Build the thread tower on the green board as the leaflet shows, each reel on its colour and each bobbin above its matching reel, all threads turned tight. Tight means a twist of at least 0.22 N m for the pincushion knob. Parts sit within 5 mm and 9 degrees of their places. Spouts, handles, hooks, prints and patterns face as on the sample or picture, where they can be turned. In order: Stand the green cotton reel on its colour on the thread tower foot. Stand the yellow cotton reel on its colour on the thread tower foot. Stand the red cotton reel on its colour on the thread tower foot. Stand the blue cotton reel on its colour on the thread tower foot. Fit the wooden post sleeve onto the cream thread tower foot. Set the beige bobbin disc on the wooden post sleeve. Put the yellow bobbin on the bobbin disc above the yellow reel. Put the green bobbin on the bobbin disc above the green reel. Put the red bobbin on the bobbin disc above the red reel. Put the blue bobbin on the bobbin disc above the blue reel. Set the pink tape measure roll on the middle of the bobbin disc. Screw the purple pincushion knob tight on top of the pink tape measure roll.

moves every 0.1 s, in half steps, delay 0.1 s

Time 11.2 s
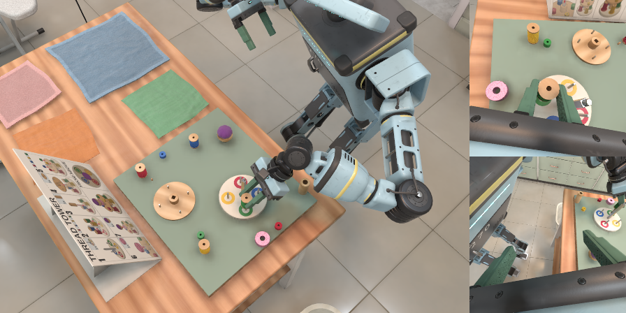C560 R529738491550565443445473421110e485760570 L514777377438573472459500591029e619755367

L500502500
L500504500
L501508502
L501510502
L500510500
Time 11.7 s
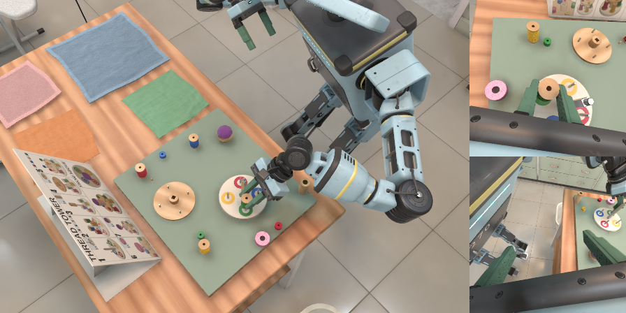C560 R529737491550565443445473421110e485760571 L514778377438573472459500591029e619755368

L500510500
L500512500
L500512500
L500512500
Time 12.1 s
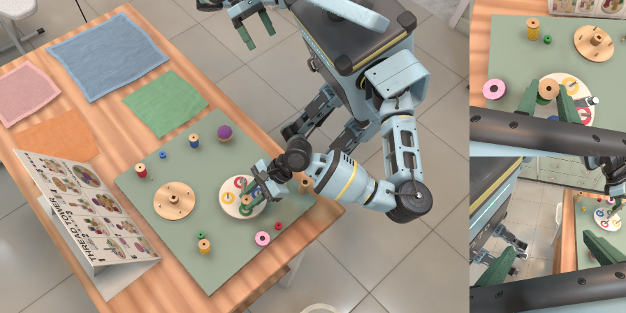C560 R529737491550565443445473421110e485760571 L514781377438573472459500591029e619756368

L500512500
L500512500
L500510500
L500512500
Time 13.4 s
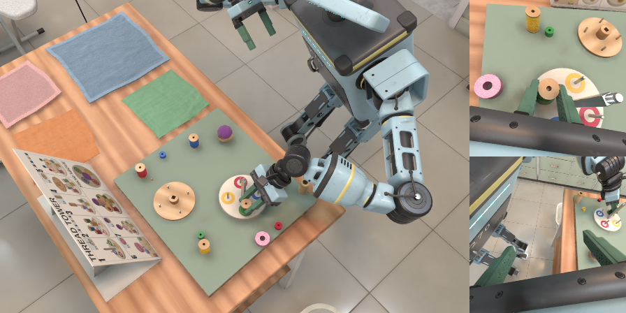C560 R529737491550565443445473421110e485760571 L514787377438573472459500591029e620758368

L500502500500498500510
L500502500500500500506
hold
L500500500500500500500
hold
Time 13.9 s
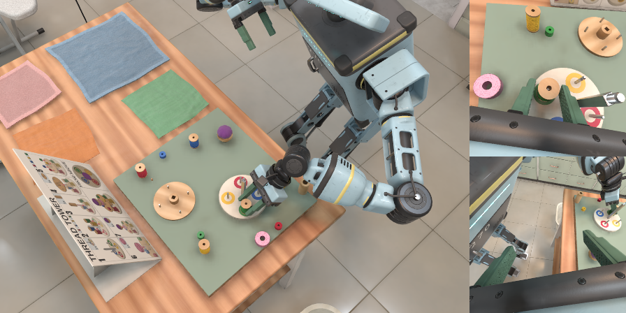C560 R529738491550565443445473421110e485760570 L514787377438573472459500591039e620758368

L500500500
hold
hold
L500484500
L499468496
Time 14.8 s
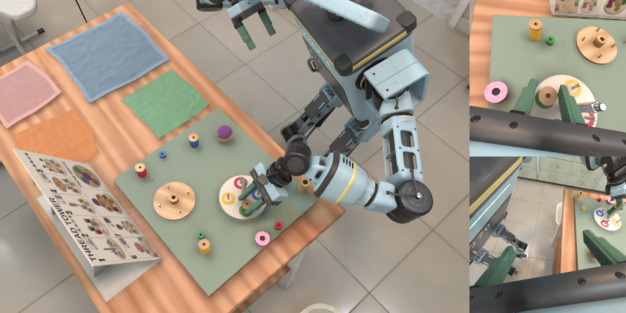C560 R529737492550565443445473421110e485760571 L513779372439573471457500590035e619756368

L461494417500484500500e464496501
L445498426498480501500
L432502443498480501500
L424506458498480501500
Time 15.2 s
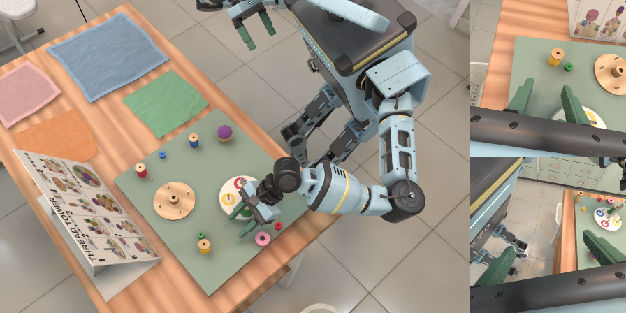C560 R529738491550565443445473421110e485760570 L504777355443573463445500584046e608756369

L425510474497486500500
L434512490499492498500
L453512499500496500500
L474512501
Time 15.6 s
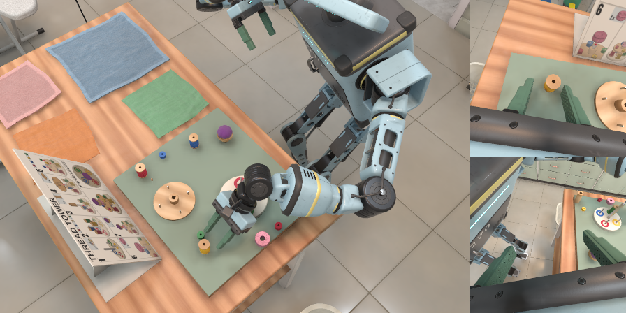C560 R529738491550565443445473421110e485760570 L490780350447574458438500579046e593757373

L490508500498498501500
hold
hold
hold
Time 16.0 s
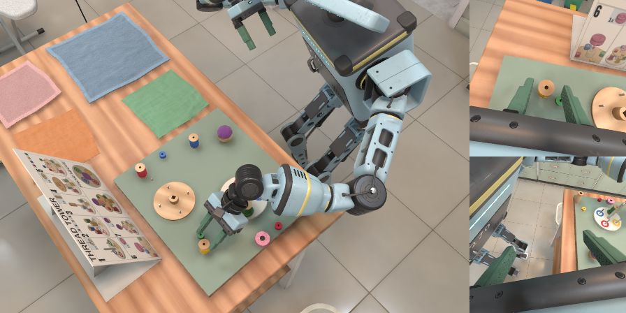C560 R529737491550565443445473421110e485760570 L487781350447573457437500578046e591758373

L494524495
L489544491
L488548494
L492536496
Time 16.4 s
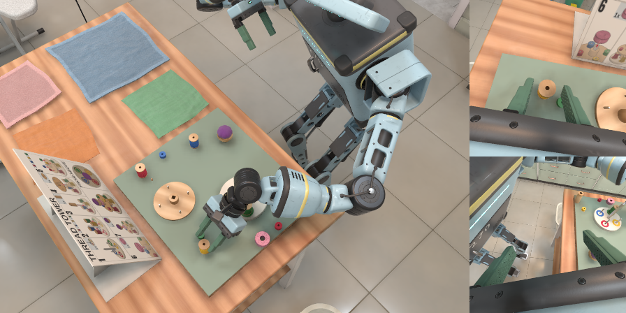C560 R529738491550565443445473421110e485760570 L486787349447574457437500578046e591761374

L496524498
L500512500
L501506502
hold
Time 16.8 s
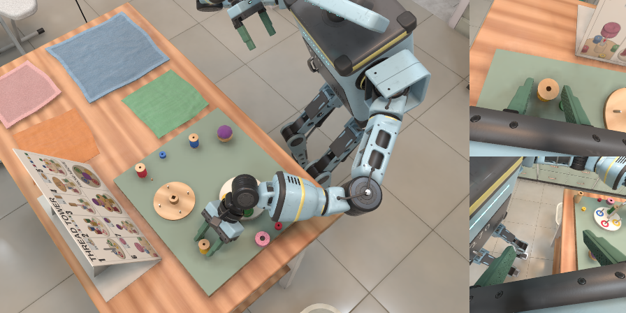C560 R529737491550565443445473421110e485760570 L485792348447573457437500578046e591762374

hold
L500500500501500502473
hold
hold
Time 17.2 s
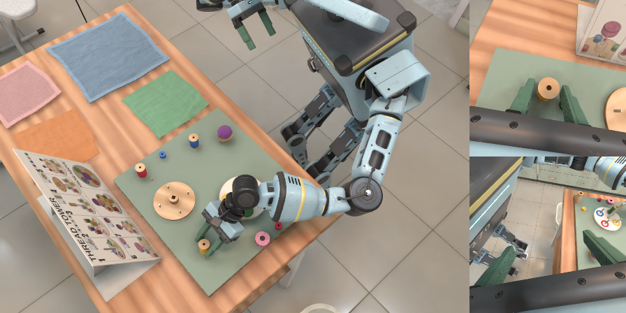C560 R529737491550565443445473421110e485760570 L485792348447573458437500578029e591762374

hold
hold
hold
L500484503500496500500
L499466508500490500500
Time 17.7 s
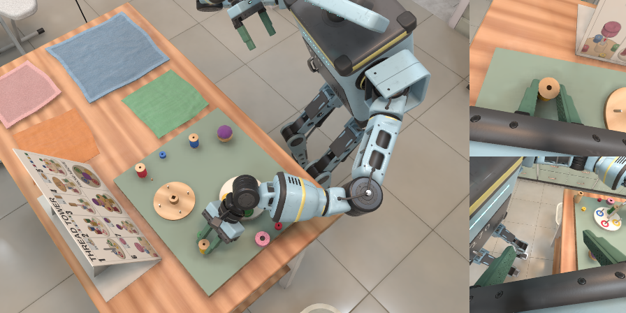C560 R529738491550565443445473421110e485760570 L485791348447573457437500577028e590762374

L496450522500482500500
L496442540499476498500e468470510
L500442559499472498500
L508448573500470500500
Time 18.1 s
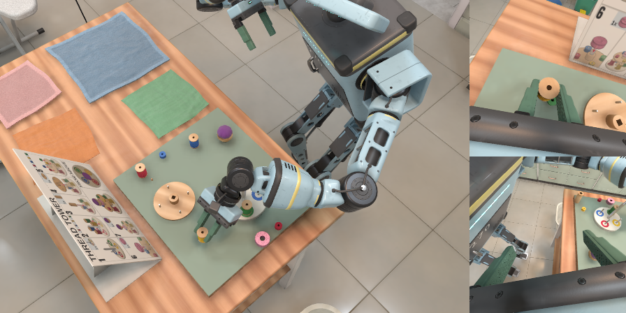C560 R529737491550565443445473421110e485760570 L485779357455573449425500566028e584756376

L516458582500470500500
L527464584500468500500
L542478583500468500500e475472513
L551488579500470500500e485456506
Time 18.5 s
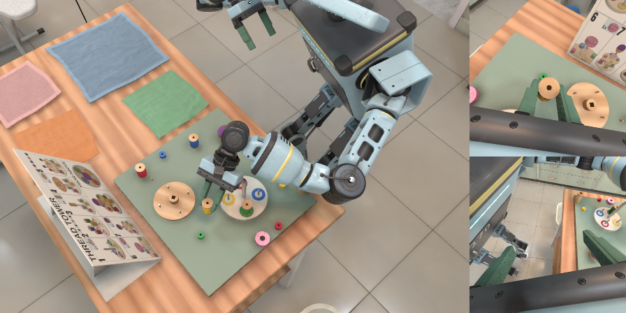C560 R529738491551565443445473421110e485760570 L491771375467573440412499547028e577752380

L555504564502472499500e494458502
L551520547502476499500e498468501
L536526526500482497500e504476499
L522530514500488497500e498488501
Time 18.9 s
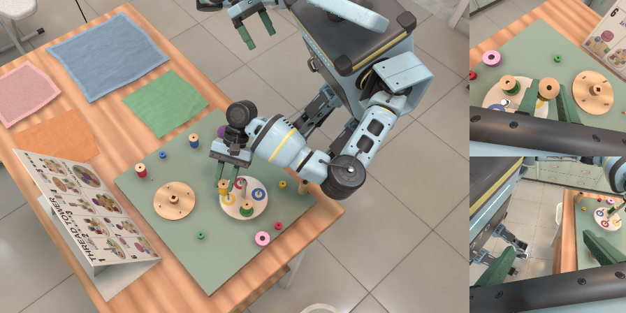C560 R529737491550565443445473421110e485760571 L501774386479573435405499531028e576745380

L509524506502492499500e500490500
L504518502e500492500
Le500494500
hold
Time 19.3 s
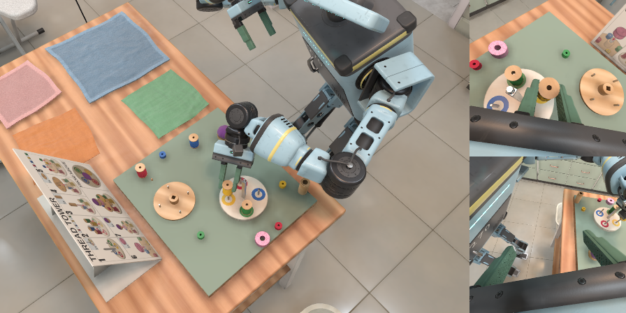C560 R529738491550565443445473421110e485760570 L502778387481574435404500527028e576743380

L502500499500500500500
hold
hold
L499502496e504490499
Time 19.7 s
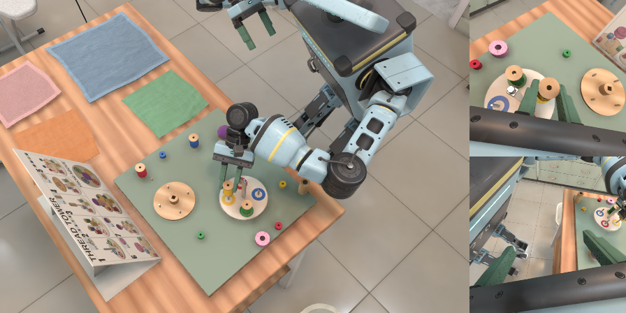C560 R529737491550565443445473421110e485760570 L502778386481574435404500527028e577744380

L500506493e508486497
L501508494
L502514499
L500508500
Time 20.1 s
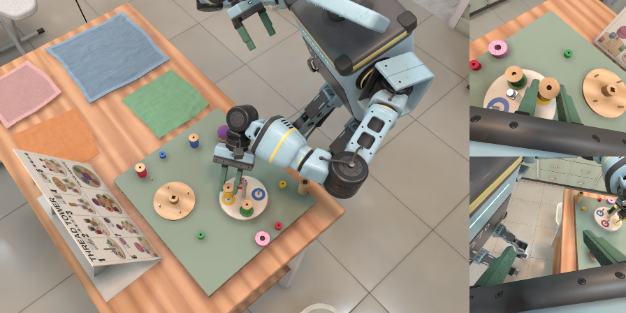C560 R529738491550565443445473421110e485760571 L502779385481574435404500527028e577742380

L500512500e500496500
L500512500
L500510500
L500510500
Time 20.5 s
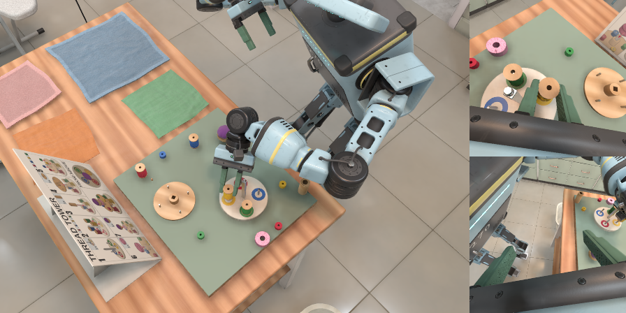C560 R529737491550565443445473421110e485760570 L502782385481574435404500527028e577742380

L500512500
L500512500
L500512500
L500512500
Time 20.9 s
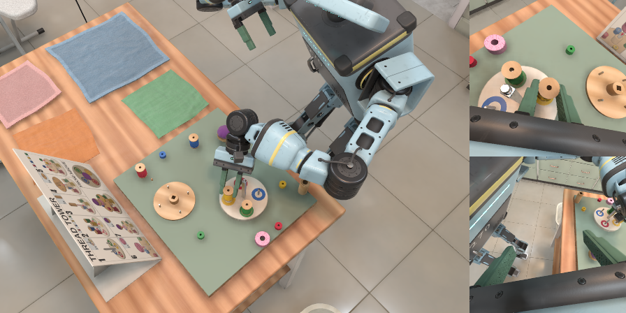C560 R529737491550565443445473421110e485760570 L502784385481574435404500527028e577744380

L500512500
L500510500
L500510500
L500510500
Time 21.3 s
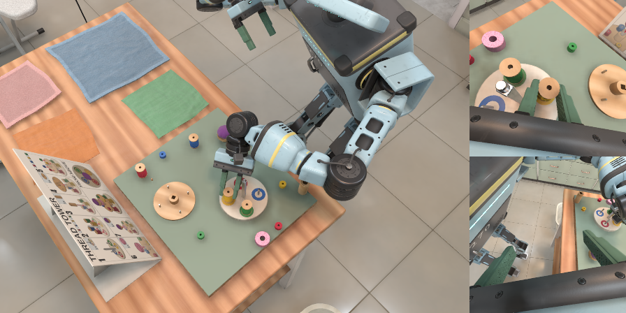C560 R529737491550565443445473421110e485760570 L502787385481574435404500527028e577745379

L500510500
hold
hold
L500502500500500500510
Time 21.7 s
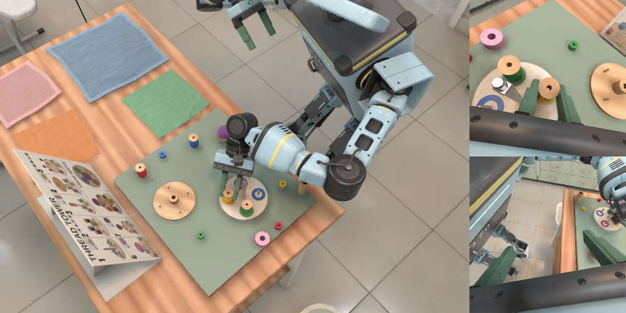C560 R529737491550565443445473421110e485760570 L502788385481574435404500527028e577745379

L500502500500500500507
L500500500
hold
hold
hold
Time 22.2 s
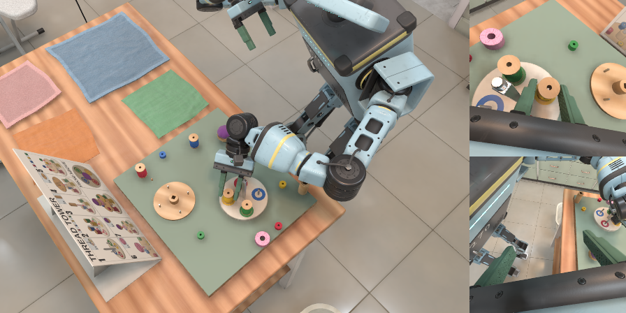C560 R529737491550565443445473421110e485760570 L502788385481574435404500527035e577745379

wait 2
L500484500
L498464501
L486448505e491462509
L469442512500504500500e481446518
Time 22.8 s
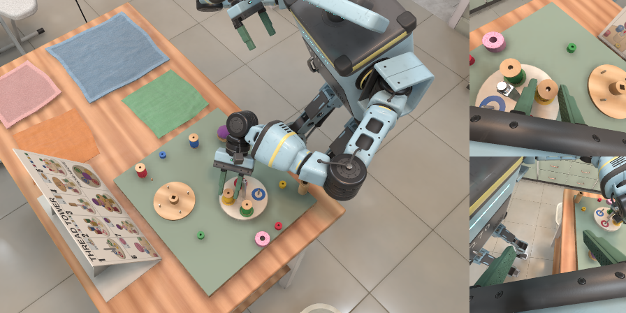C560 R529737491550565443445473421110e485760570 L502783385481574435404500527035e576741380

L442452522498512501500e468456528
L419472528497522502512
L416488530497530502500
L424492527496534505500
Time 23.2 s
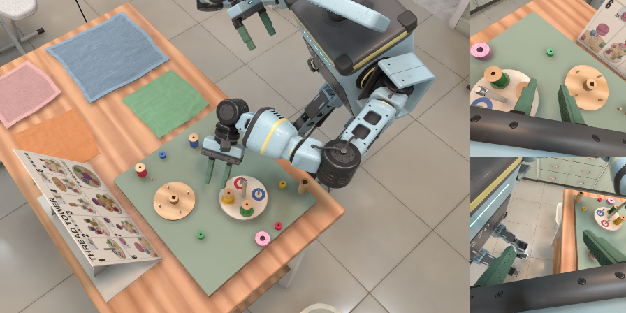C560 R529738491551565443445473421110e485760571 L491775390475573436407499536042e570736385

L434498525496534505500
L437500522496536505500
L440502523496536505500
L443504523495534503500
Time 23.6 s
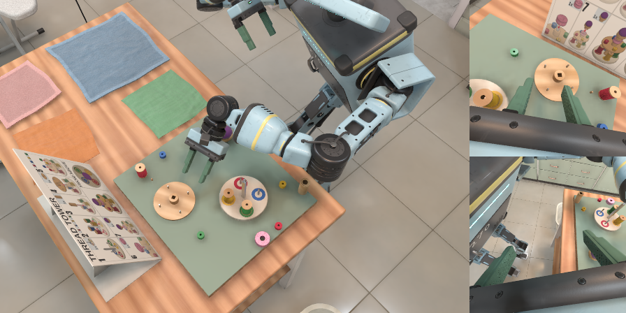C560 R529737491550565443445473421110e485760571 L474774396455570444421498561047e565737389

L443504523495534503500
L441504524496536505500
L440506523496534505500
L437508525496534505500
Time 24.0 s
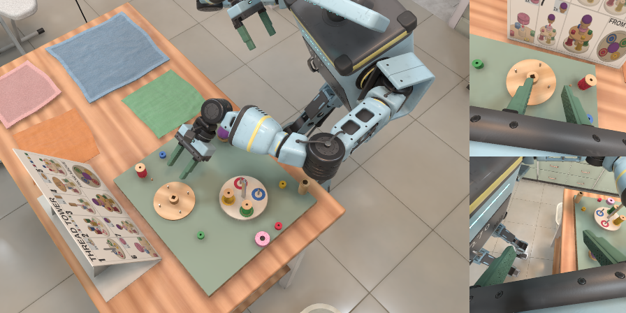C560 R529737491550565443445473421110e485760571 L461775401440566455439498579047e563739392

L432510529496534505500
L427512532495532503500
L427516532497526502500
L435516526500518503500
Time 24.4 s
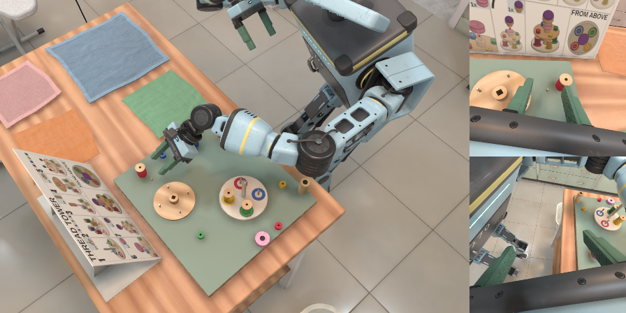C560 R529737491550565443445473421110e485760571 L446777407429563469460500591047e556742399

L456518517
L475514510
L491508504
L498504501500502500500
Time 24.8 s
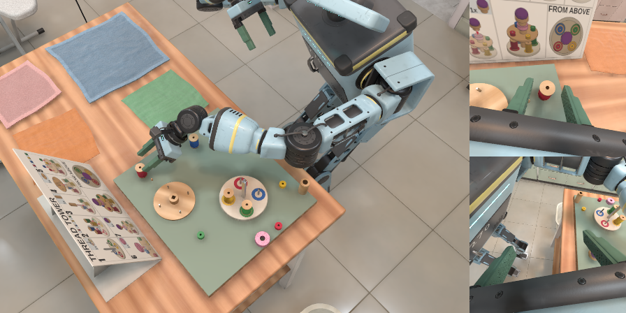C560 R529737491550565443445473421110e485760571 L437780410427563473465499594047e552745404

hold
hold
L490524497
L483544493e484518519
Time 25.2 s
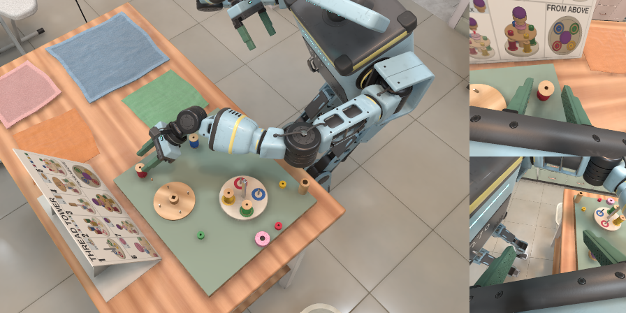C560 R529737491550565443445473421110e485760571 L437781410427563473466499594047e551746405

L485548496
L490536497
L497524500
L500514500
